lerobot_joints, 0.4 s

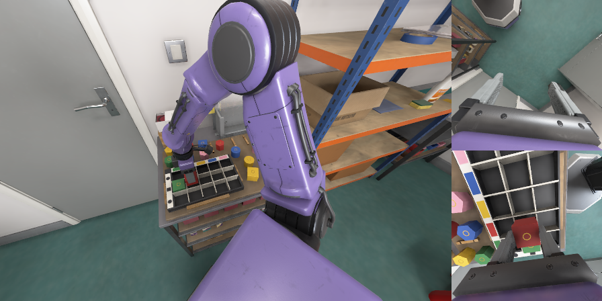R joints 156 2 2 120 6 -42 -42, 437 -241 868, 0 0 -100, -85 53 0, 49. L joints 165 -14 -38 98 49 -94 -12, 429 402 1100, 0 0 -100, 0 100 0, 94. Torso joints 662. Base. Head -50 47. Camera 101 -62 1379, 44 -53 -73, -77 -64 0
{"right_j1.pos": 155.6, "right_j2.pos": 2.1, "right_j3.pos": 1.8, "right_j4.pos": 119.6, "right_j5.pos": 6.3, "right_j6.pos": -42.1, "right_j7.pos": -42.5, "right_grip.pos": 52, "left_j1.pos": 164.9, "left_j2.pos": -13.7, "left_j3.pos": -38.3, "left_j4.pos": 98.3, "left_j5.pos": 48.5, "left_j6.pos": -93.9, "left_j7.pos": -11.9, "left_grip.pos": 100, "t1.pos": 662.4, "forward.pos": 0.0, "left.pos": 0.0, "turn_left.pos": 0.0, "pan.pos": -50.5, "tilt.pos": 46.5}

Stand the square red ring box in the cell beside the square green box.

{"right_j1.pos": 151.2, "right_j2.pos": 1.9, "right_j3.pos": 1.6, "right_j4.pos": 119.7, "right_j5.pos": 4.6, "right_j6.pos": -36.8, "right_j7.pos": -43.8, "right_grip.pos": 47, "left_j1.pos": 164.9, "left_j2.pos": -13.7, "left_j3.pos": -38.3, "left_j4.pos": 98.3, "left_j5.pos": 48.5, "left_j6.pos": -93.9, "left_j7.pos": -11.9, "left_grip.pos": 100, "t1.pos": 662.4, "forward.pos": 0.0, "left.pos": 0.0, "turn_left.pos": 0.0, "pan.pos": -50.5, "tilt.pos": 46.5}
